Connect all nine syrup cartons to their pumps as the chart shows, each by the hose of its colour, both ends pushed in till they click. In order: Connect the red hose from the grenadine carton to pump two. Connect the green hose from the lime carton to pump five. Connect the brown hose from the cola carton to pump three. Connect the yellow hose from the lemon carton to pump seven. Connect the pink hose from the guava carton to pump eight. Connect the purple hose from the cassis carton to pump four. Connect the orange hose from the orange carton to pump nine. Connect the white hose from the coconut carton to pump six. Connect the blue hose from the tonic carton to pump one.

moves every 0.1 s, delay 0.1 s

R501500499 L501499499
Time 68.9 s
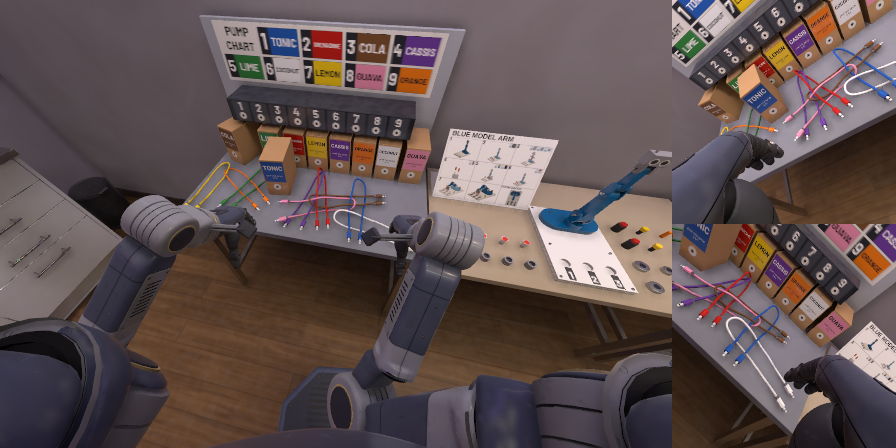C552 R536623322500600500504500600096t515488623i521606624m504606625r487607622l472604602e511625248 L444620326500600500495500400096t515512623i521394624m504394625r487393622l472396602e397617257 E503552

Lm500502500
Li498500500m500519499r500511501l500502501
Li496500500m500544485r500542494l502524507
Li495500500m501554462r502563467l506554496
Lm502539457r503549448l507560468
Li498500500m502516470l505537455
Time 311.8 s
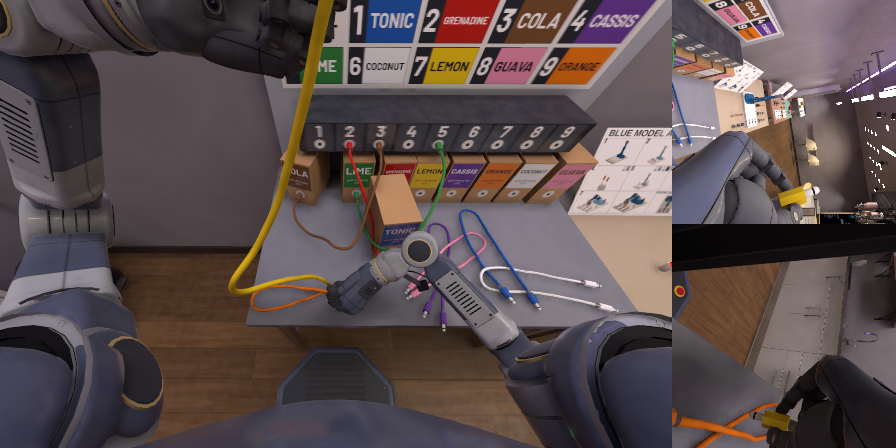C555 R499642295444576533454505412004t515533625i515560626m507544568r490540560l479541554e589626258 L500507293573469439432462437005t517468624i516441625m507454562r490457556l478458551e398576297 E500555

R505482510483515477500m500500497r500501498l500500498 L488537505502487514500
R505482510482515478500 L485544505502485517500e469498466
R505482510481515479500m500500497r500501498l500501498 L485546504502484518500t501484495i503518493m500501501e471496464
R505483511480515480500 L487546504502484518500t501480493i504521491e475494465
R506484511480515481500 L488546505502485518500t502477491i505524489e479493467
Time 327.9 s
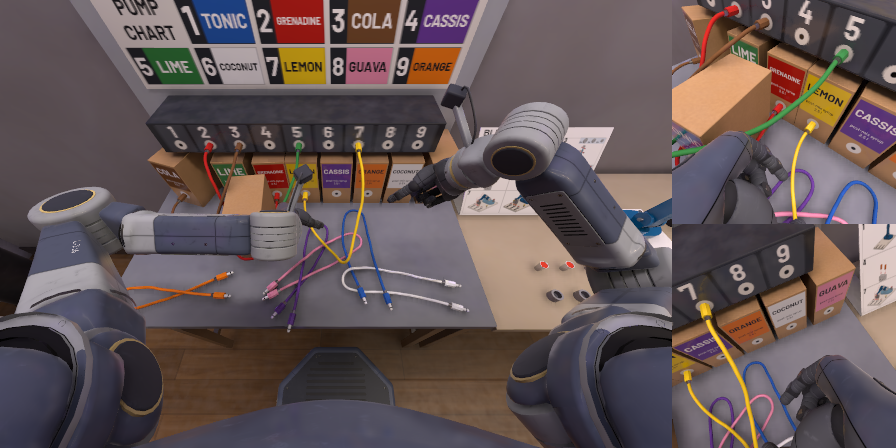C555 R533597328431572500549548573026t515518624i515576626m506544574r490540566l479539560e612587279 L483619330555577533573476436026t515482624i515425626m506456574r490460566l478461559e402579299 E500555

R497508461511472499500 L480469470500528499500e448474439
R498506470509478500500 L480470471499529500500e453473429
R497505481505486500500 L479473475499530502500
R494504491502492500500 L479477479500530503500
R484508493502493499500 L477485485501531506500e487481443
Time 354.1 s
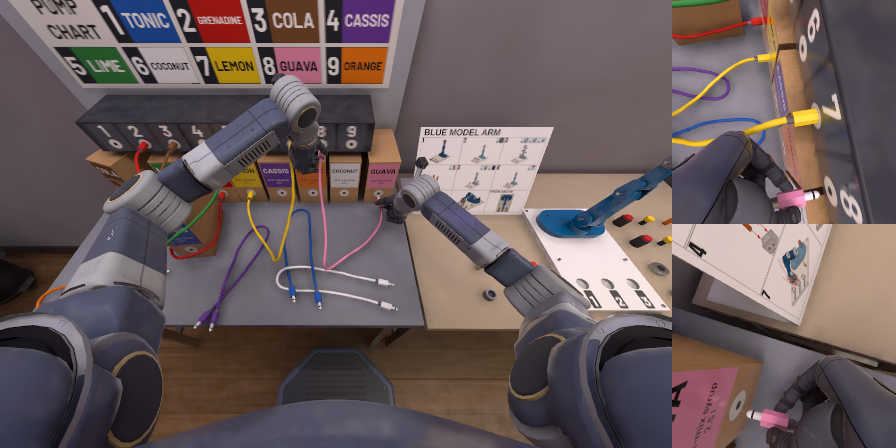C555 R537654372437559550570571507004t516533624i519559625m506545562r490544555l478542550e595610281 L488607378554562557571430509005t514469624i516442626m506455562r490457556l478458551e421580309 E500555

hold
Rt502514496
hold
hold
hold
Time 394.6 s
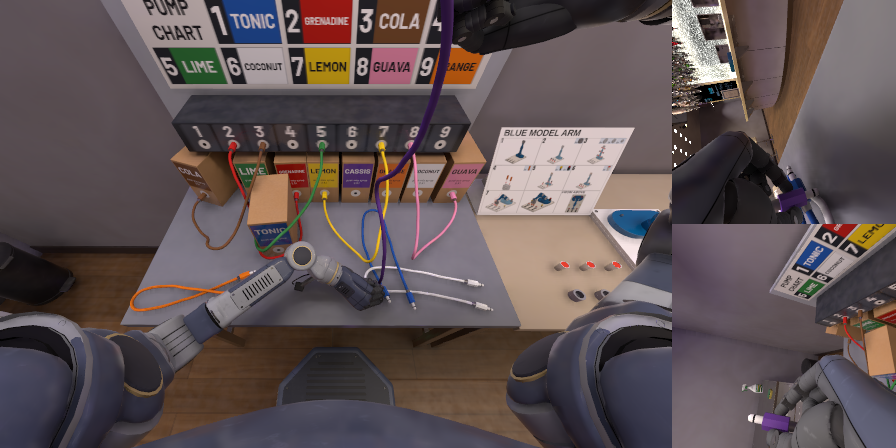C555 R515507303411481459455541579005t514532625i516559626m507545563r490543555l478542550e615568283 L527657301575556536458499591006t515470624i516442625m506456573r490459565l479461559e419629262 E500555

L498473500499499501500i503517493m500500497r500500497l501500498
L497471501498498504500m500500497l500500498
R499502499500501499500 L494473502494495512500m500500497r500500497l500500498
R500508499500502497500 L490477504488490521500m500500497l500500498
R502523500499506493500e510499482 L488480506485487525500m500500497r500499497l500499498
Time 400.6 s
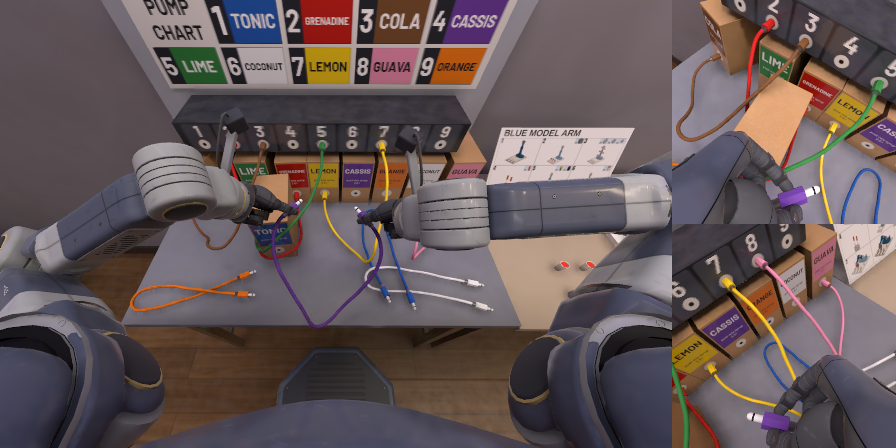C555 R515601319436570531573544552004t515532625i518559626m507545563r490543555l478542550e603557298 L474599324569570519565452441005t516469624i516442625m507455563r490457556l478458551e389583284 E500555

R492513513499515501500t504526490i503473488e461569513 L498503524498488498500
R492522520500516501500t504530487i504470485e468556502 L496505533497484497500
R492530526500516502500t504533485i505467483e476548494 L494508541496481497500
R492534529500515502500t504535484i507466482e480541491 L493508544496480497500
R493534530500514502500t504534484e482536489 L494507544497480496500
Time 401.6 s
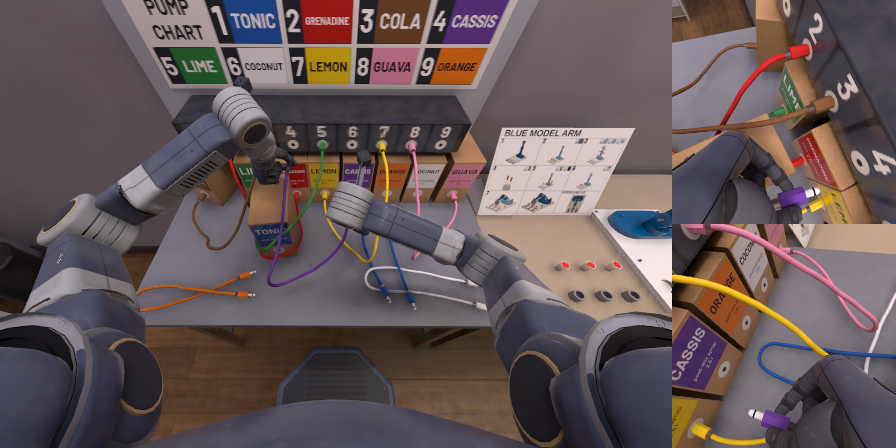C555 R508630348457568559587549507003t516533624i516559626m507545563r490543555l478542550e574609297 L467606367555567550579439494005t515468624i516441625m507455563r490457556l478458551e403582299 E500555

R517531533492505500500t503534485e489513491 L501502519
R519526531489503500500e494499503 L501500511
R517521530490502501500e497491510 L500499504
R511517527494501501500
R505514522
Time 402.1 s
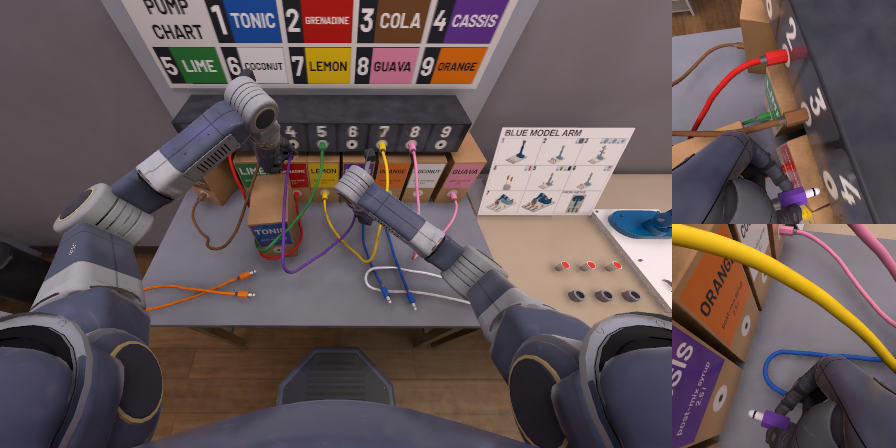C555 R517648366462578550587549490004t516533625i516559626m507545563r490543555l478542550e568613295 L467607377553567552579439498005t515468624i516441625m507455563r490457556l478458551e407581302 E500555

R502509515499500500500
R501505509t502534484
Rt502533485
R501500500t501525490i505473488m500500499
Rt500517494i503481493m500501499
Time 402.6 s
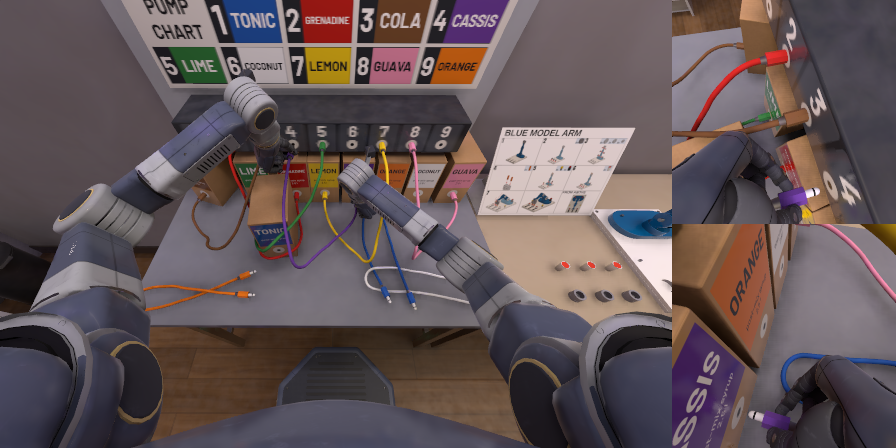C555 R517652372462579549587549489004t515533625i516559626m507545563r490543555l478542550e566612297 L467607377553566553579439498005t515468624i516441625m507455563r490457556l478458551e407581302 E500555

Rt501516495
R501499500502499500500 L501499500500499500500
R501499502505498500500i503482493m500500501 L501499503502496500500t503482494i502517493
R501500503507497500500 L502499504504494500500
R501500502505498501500 L502500502503495500500
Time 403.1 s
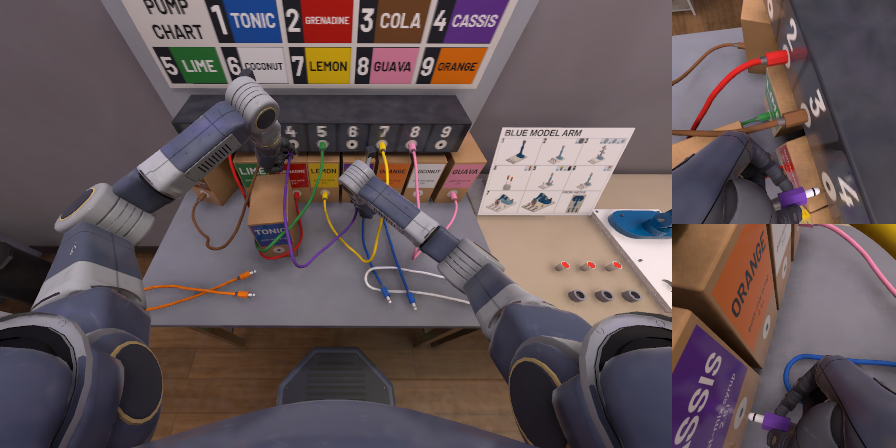C555 R517652373461577551587549492005t514532625i516559626m507546562r490543555l478542550e567613296 L467607378552566555579439499005t515469624i516442625m507455563r490457556l478458551e407581302 E500555

R501499501502499501500 L502500502502497500500
R501499502501500500500 L501500503
R501500504t501519494 L500499504
R500500504 L499499504
R500499503 L500499503
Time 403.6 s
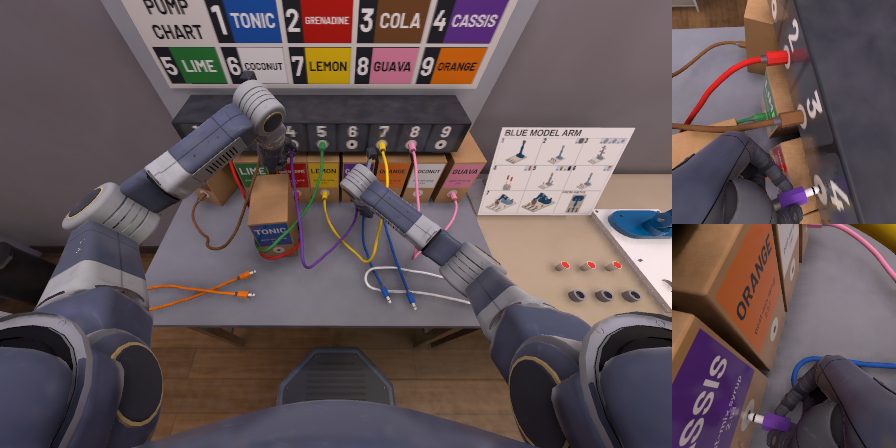C555 R517652375460574554587550496005t513532625i516558626m507546563r490543555l478542550e568613295 L467607380549564559579438501005t516469624i516442625m507455563r490457556l478458551e409581303 E500555

hold
L500499500
R500499500
hold
R500499500500500500500 L500499500t503477491i504522491
R500499503499502500500t503520493i504480492 L500499503499501500500t505470487i506529486
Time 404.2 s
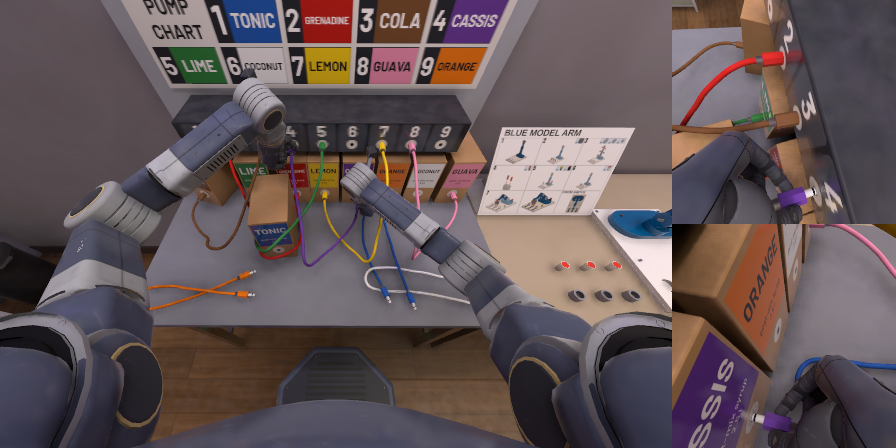C555 R518652377460574554587550496005t513532625i516559626m507546563r490543555l478542550e567613296 L467607382549564559579438501005t515468624i516442625m507455563r490457556l478458551e409581304 E500555

R499499506498504500500t503523492i504477491 L500499506t505469486i506530485
R498499508497505500500t504526490i504474488 L501498508498499500500i506531484
R498498510497505500500t506528489i503471486 L501498510496496500500
R498498511498504500500t508529487i503467483 L502498511495495500500
R497498513499504500500t511530487i505465482 L502498511496494500500
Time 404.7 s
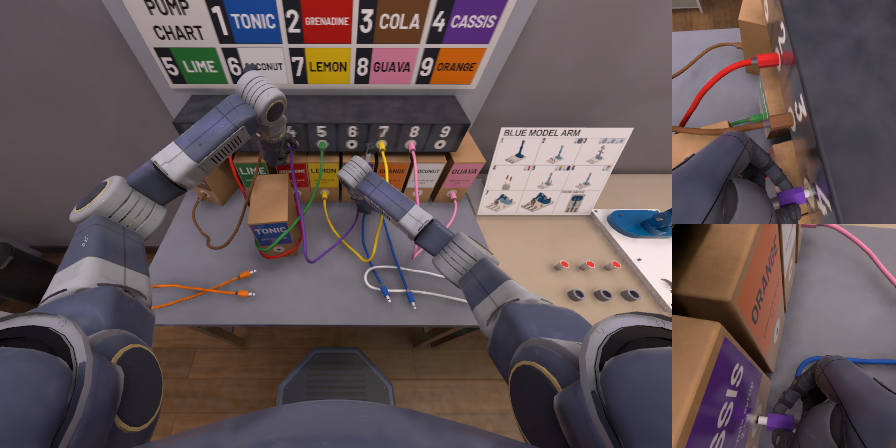C555 R518652379464577553586549487003t508535623i517560626m507546563r490543555l478542550e563610300 L467607385548567557579439505004t514467624i516441625m507455562r490457556l478458551e412579307 E500555

R497498514499505500500t513531487i507466483 L502498513496493500500
R497499514498504500500 L503498515496494500500
R497499516499504500500t511531486 L503498515497495500500t507472488i507534483
R497499515499503500500 L503498512499496500500e509491505
L502498510500498499500
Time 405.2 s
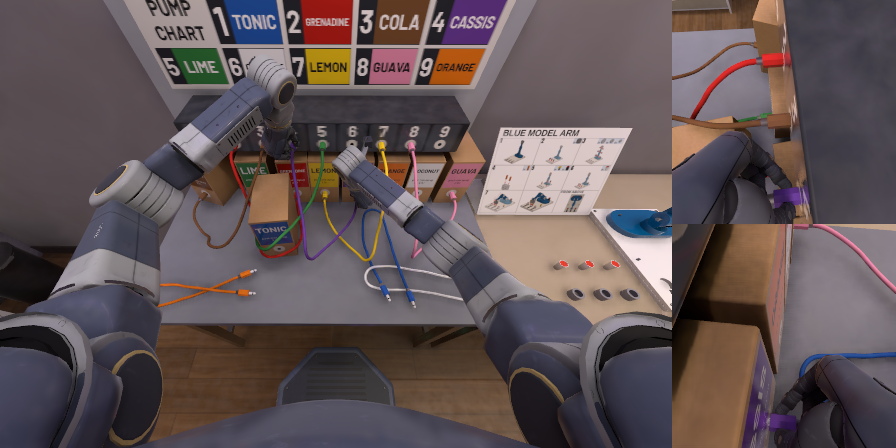C555 R517652384469580552585547478002t507536623i515560626m507546563r490543555l478542550e558605305 L468606389541572555578440520002t509464622i515439626m507455562r490457556l478458551e420575312 E500555

hold
hold
R499501507502499501500t508519493i504476490 L502500508503501500500t507483494i505524491
R499501505503498501500t502505499i501494499 L501500506504503500500t502496499i501506499
R500500502503497500500t500499500i500501500e509501498 L499500503504504500500t500502500i497499499
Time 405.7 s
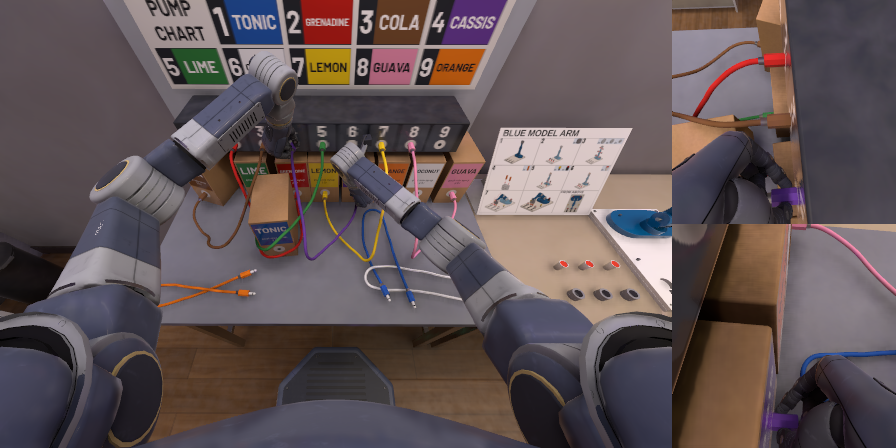C555 R517652384470580551585547476001t505537622i515561627m507546563r490543555l478542550e557605306 L468606389541572556577440521001t508462621i519438627m507455562r490457556l478458551e420574312 E500555

R502499498503496500500t501497500i500501500 L497498501505505500500t499503500i495498499
R505495494502497500500t501496500i500502499 L495496494504504500500t501503500i498497499
R506490489502498500500t502495500i499505499m500500501r500499501l500500501 L492490489503502500500t502505501i499495500m500500501r500500501l500500501
R502485482505498501500t507486501i500511499m500498504r500498504l500499503 L488484481t504515502i499488500m500501505r500501502l501502503
R498483477507497501500t507486501i500511499m500498507r500497505l501497504 L486480475501502500500t505514502m500503506r500502506l501503504
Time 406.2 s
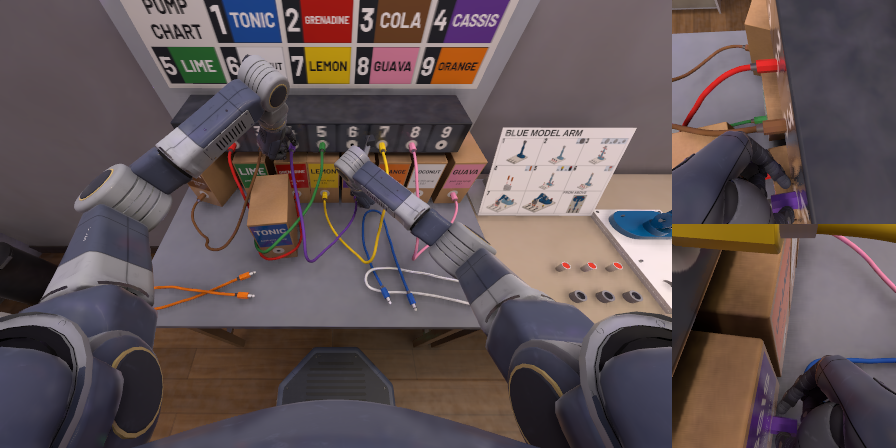C555 R518649381467578553586548483008t505532622i515565626m507546563r490543556l478542551e563607301 L466604385544569557578439513008t508467622i515433626m507455563r490457556l478458551e414576307 E500555

R494480473509496502500t506490501m500499504r500499506l500499504 L484479468500504501500t504510501i500495499m500500506r500501504l500501504e477496487
R489478471510496502500t504496501i500502500m500500506l500499502e507517482 L484481463500507502500t503503500m500500506l500500503e474496483
R488474472508498502500m500500505r500500502l500500502e499516486 L486486460502513503500t502501500m500500505r500500502l500500503e471501479
R489469475505499503500r500500502 L489491458503519505500e469505474
R489465477502499503500r500500502l501500502 L490494457504523506500r500500502e472506472
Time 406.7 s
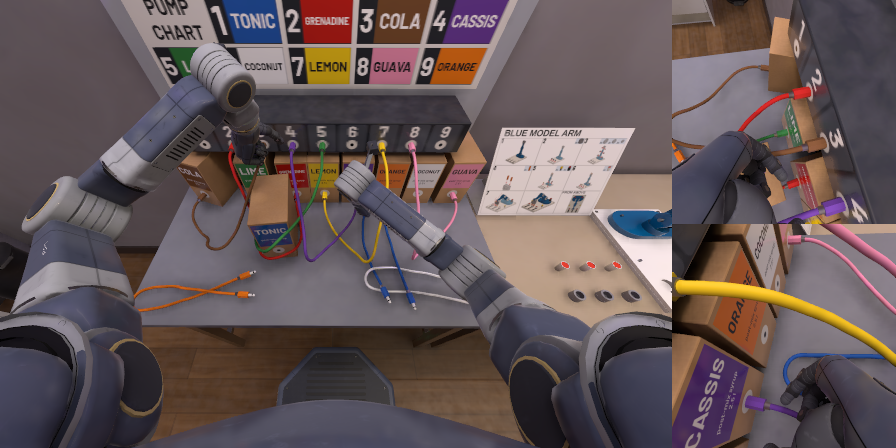C555 R514638367461568562585553496026t514518624i515576626m507544572r490541563l478539556e567615293 L458594368549569553581441502025t514481624i515425625m507456572r490459562l478460557e400575299 E500555

R490464478500499503500r500500502 L491495458505525506500m500500501r500500502l501500501e472508468
R494464477500495502500m500500501r500500502l500500502 L492496458505526506500r500500502l501500501e472510464
R500463474500489501500l500500502 L493495458506526505500l501500501e475511461
R508464472500484501500 L494497459507526505500r500501501
R513465471500480500500 L495499461507527506500r500501501
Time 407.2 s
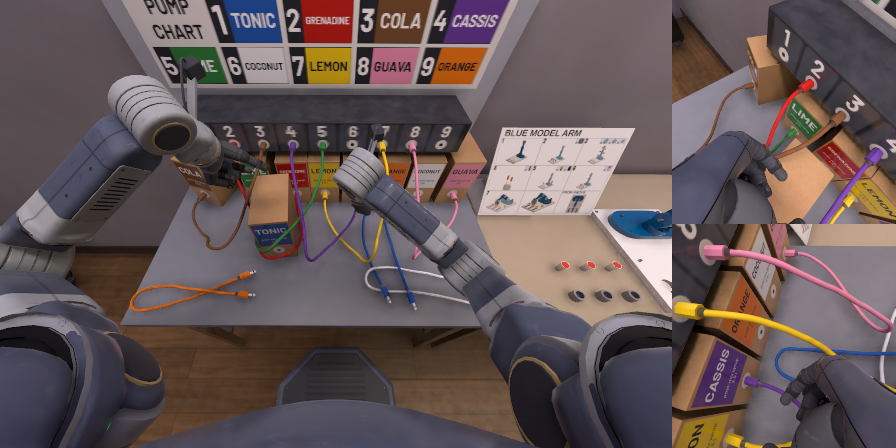C555 R510618354452564560582557504026t514518624i515575626m507544574r490540566l478539559e568613295 L453592345562571535578452459026t514481624i515425625m507457574r490459565l479461559e386580280 E500555

R514465470499477500500e528485502 L498504465508529506500
R514465471499476500500e538474506 L501509470510532507500
R514470473499475497500e540469505 L503512472512534507500
R514477477497473494500e539466502 L504512473513534507500
R513487482496471489500e540459500 L504513473513534505500
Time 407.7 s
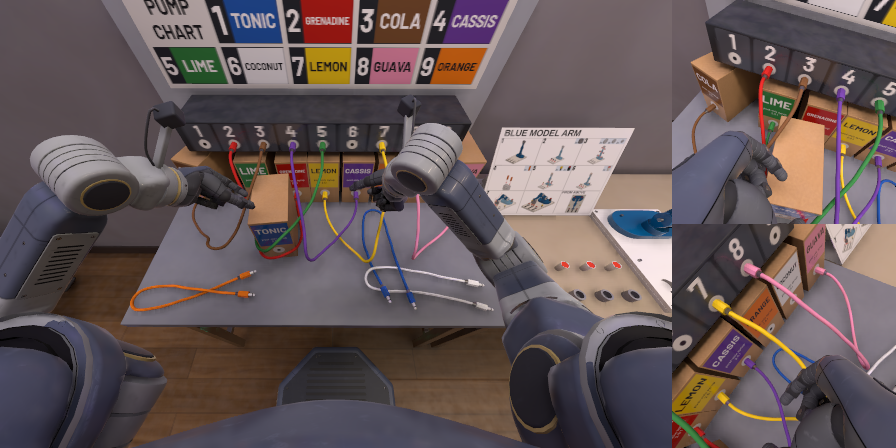C555 R517599337433567532573555540026t514518624i515575626m507544574r490540566l479539559e588600297 L452596324565575508541475412026t514481624i515425625m507457574r490460566l479461559e381597250 E500555

R512495486496469485500e540453498 L504513473513534503500
R511500489497467484500e537449494 L503512475513531502500
R510501490500467484500e533444490 L502510479512526501500
R510502489502467484500e527447488 L502506486508518500500
R510502488504467484500e518467489 L501503492504510500500
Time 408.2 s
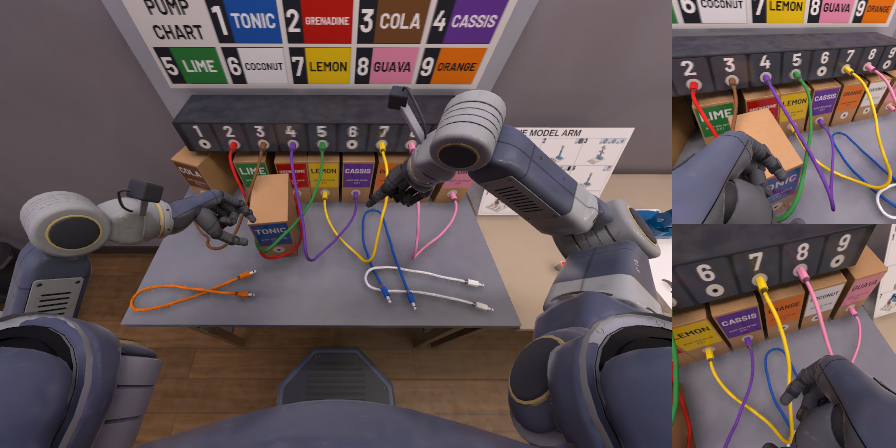C555 R522598329445584495554540574026t514518624i515575626m507544574r490540566l479539559e604577295 L454602312562578492492497400026t514481624i515425625m507457574r490460566l479461559e389609235 E500555

R509502488506466485500e510486491
R508502488507466487500e508495490
R508502488508466488500e510499488
R508502487509466489500e510501486
R508503486509466490500e512505483
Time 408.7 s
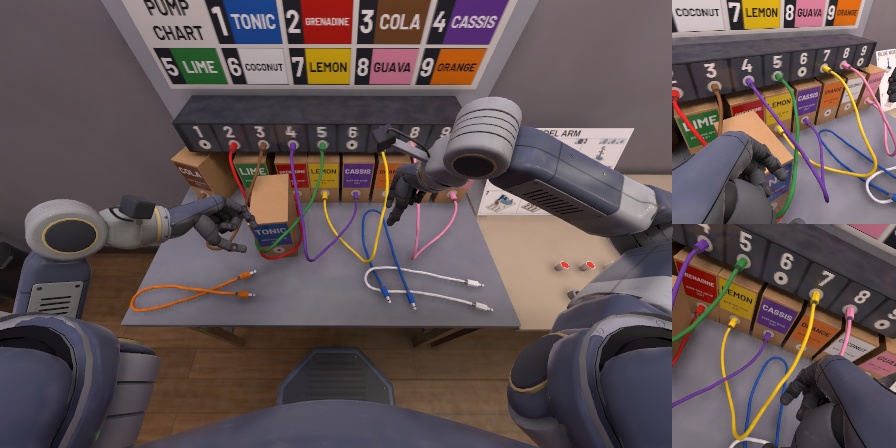C555 R529600322483597481500519598026t514518624i515575626m507544574r490540566l479539559e612568287 L454603310561579489483500401026t514481624i515425625m507457574r490460566l479461559e391611233 E500555

R508503486510465491500e514510479
R508503486510465493500e514513475
R509502487510466494500e514515472
R509503487511466494500e513518470
R509503486511465495500e511521468
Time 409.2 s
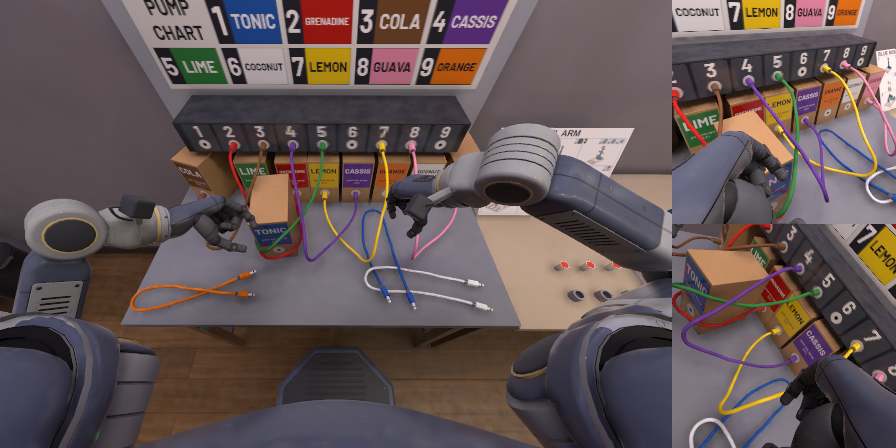C555 R534601316504600495447507584026t514518624i515575626m507544574r490540566l479539559e618573277 L454603310561579489483500401026t514481624i515425625m507457574r490460566l479461559e391611233 E500555

R509503486510466496500e508522468
R509502488510468497500e504521470
R507502491508475497500
R505502493505483498500
R502501496502492499500
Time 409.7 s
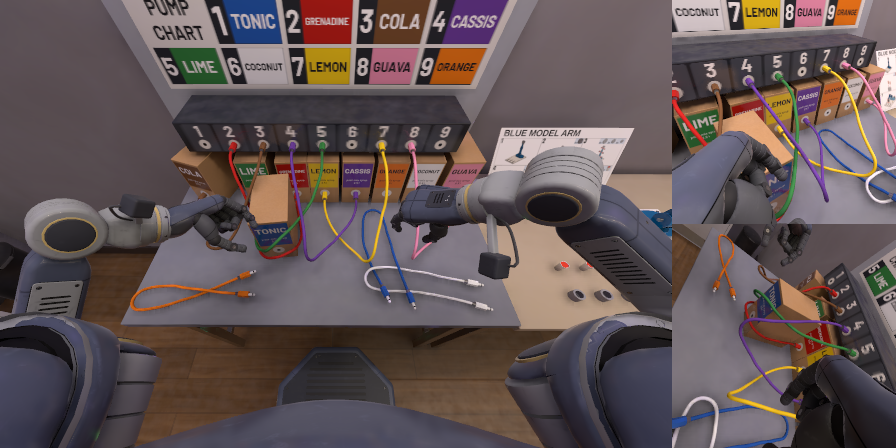C555 R538603311508598518409500541026t514518624i515575626m507544574r490540566l479539559e622583261 L454603310561579489483500401026t514481624i515425625m507457574r490460566l479461559e390611234 E500555

hold
hold
hold
B499501500
B495508500
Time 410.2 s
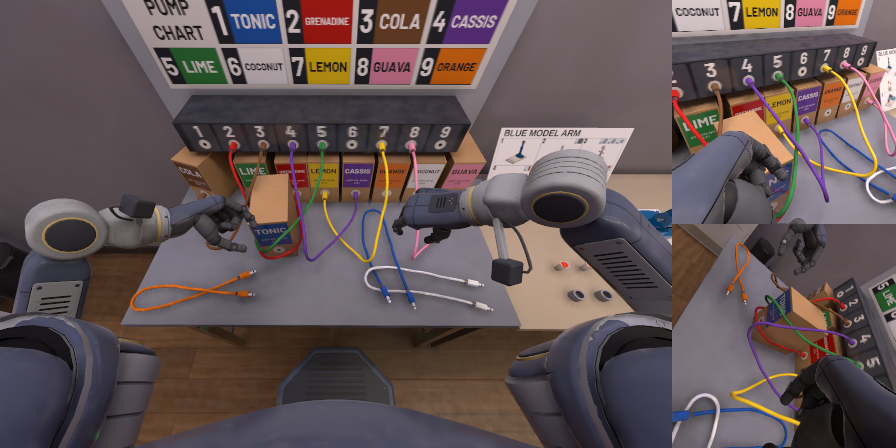C555 R539603311507598520406500535026t514518624i515575626m507544574r490540566l479539559e622585260 L454603310561579489483500401026t514481624i515425625m507457574r490460566l479461559e390611233 E500555

B488520499
B480533498
B474541498
L494500496 B472544498
B474540498
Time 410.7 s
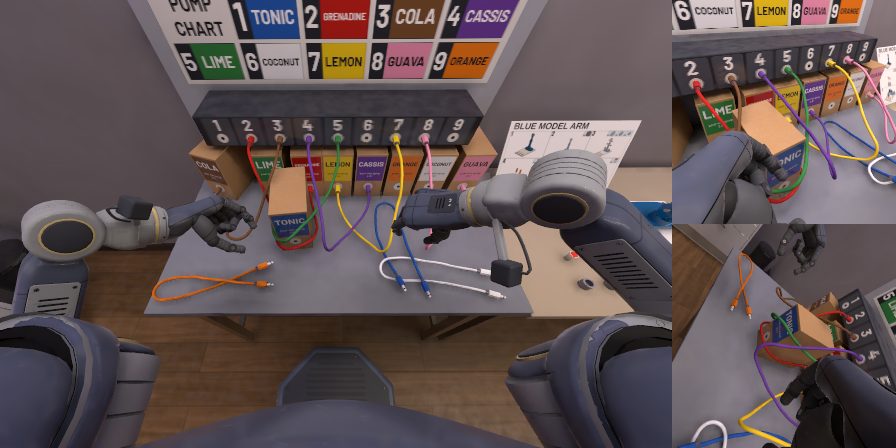C555 R538603310507598520406500535026t514518624i515575626m507544574r490540566l479539559e624584262 L453603310561579490483500401026t514481624i515425625m507457574r490460566l479461559e393611234 E500555

B480531499
B489518500
hold
hold
hold
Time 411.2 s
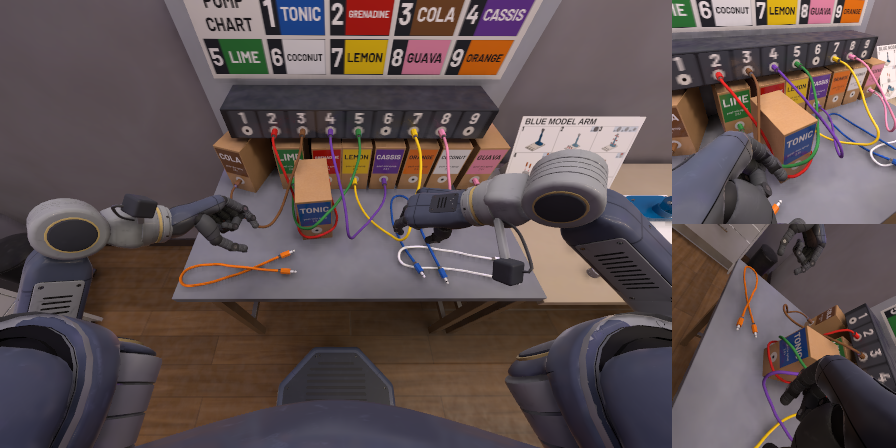C555 R540603311508598520406500535026t514518624i515575626m507544574r490540566l479539559e623585260 L455603311561579490483500401026t514481624i515425625m507457574r490460566l479461559e391611234 E500555

hold
hold
hold
hold
hold
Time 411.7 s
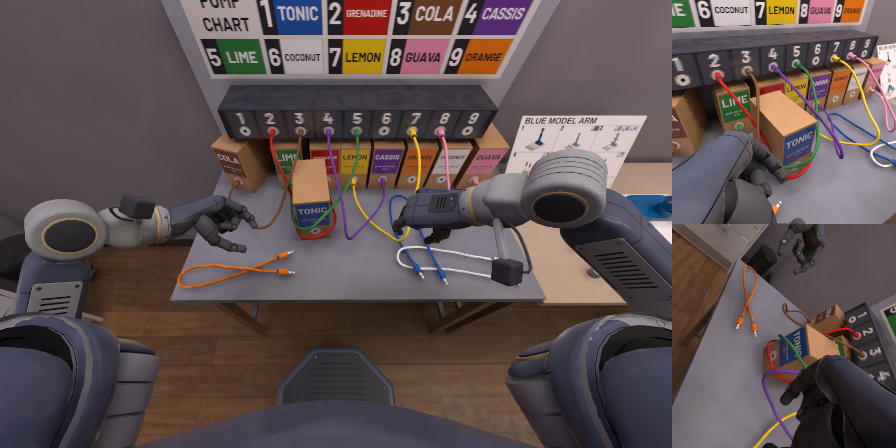C555 R539603311507598520406500535026t514518624i515575626m507544574r490540566l479539559e622585260 L454603310561579490483500401026t514481624i515425625m507457574r490460566l479461559e391611234 E500555

hold
hold
R500502498502496500500 L500505499
R500505498504491499500 L500512499
R501510498507484498500 L501523501
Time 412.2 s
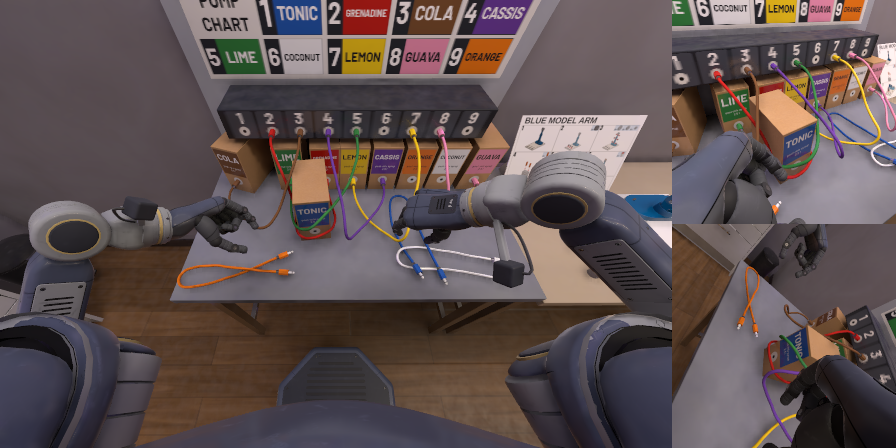C555 R539604311507597522405500531026t514518624i515575626m507544574r490540566l479539559e622586259 L454605310561579489483500401026t514481624i515425625m507457574r490460566l479461559e391612233 E500555

R502514498510478498500 L501532502500500499500
R503516497511474499500 L501537502e525518483
R503517497512473500500 L502538502500501500500e519512483
R503515498511476501500 L502534502e496492483
R503513499510479502500 L501529502500500500500e468465484
